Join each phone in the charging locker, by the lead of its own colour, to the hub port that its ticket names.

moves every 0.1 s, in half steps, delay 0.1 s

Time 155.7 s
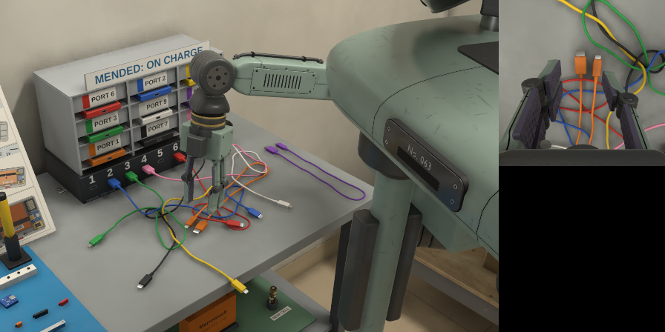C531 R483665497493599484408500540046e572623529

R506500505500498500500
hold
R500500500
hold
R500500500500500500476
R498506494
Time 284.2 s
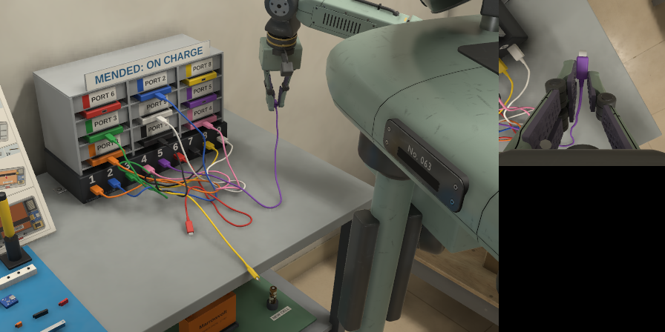C531 R518643569497598518598500520012e600603518

R437446435511452493500e472470500
R426476428506454496500e464484507
R418498426500456498500e457498514
R418526454492462501500e448518522
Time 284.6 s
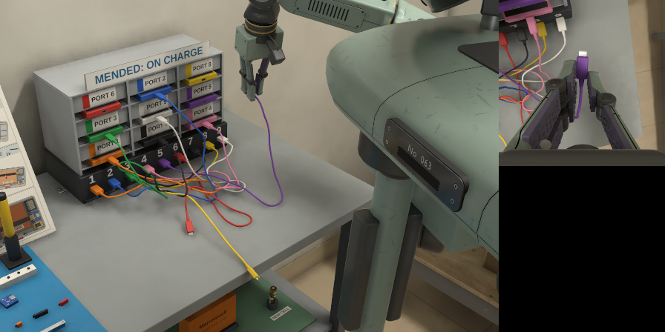C531 R503634554493597522585494553012e594596518

R423546490486470503500e442534527
R436546523488482503500
R453530538494494502500
R471514532
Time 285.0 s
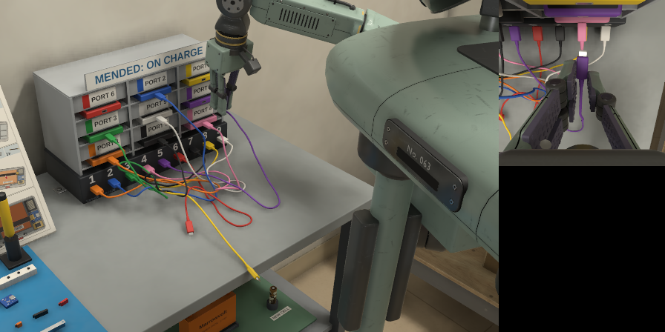C531 R488642554489598513574499568012e582602523

R484504521500500502500
R493502511
hold
R500500500
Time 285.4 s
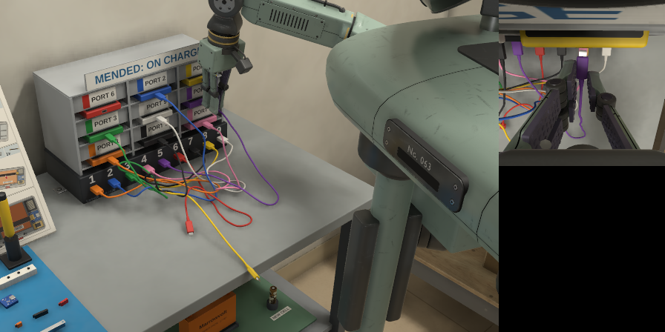C531 R485643558488598513573501568012e576604525

hold
hold
R500500504500496500500
R498500506500492500500
R496500506
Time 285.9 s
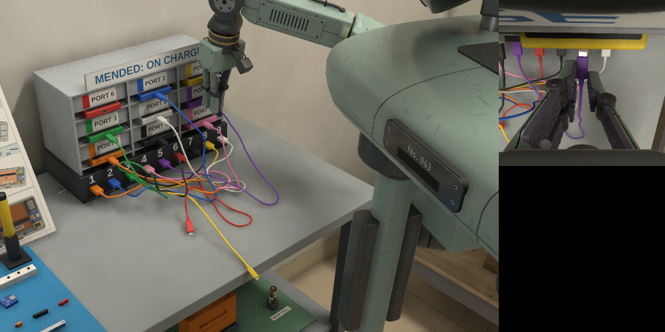C531 R485643558487598512572500569012e576604525

R495500508
R493500509
R493500509
R491500509
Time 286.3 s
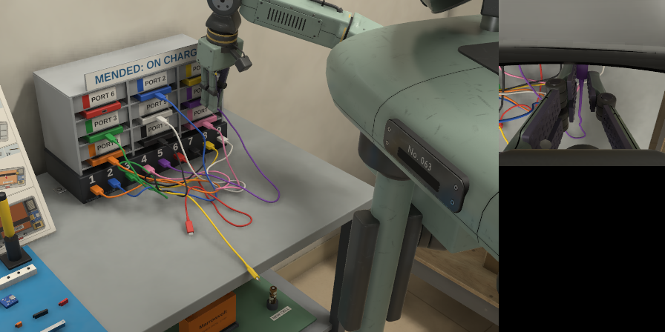C531 R484643559488599512571500571012e575604525

R489502511
R487502513
R487502515
R489502513
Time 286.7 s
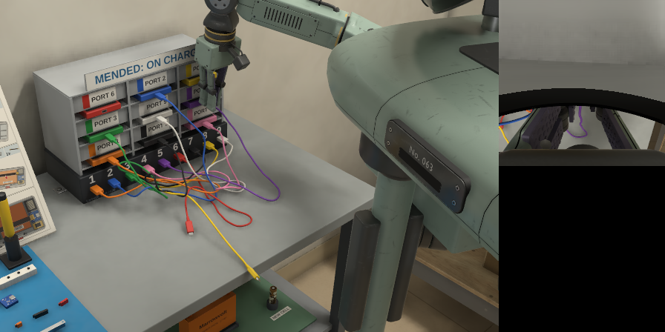C531 R483643560489599511571500570012e573604525

hold
hold
R494502504
R498500500504500504510
R500500500502500502508
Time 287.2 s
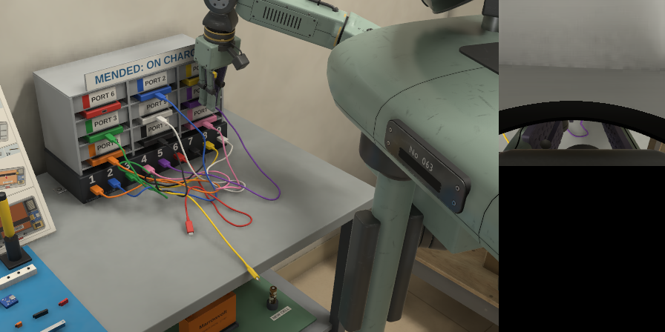C531 R483643560489599511571500570012e573605525

hold
hold
R502498500
R506488496502500500500e508486495
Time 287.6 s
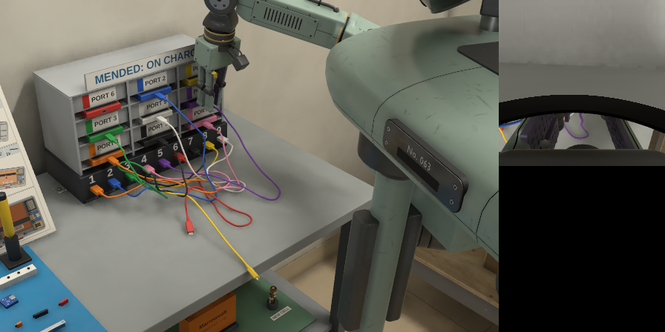C531 R483643560488599512571500570020e573605525

R511474485504498500504e513478493
R527458466510494497500e531470487
R542448446514486495500e549466482
R544452428513464491500e551468480
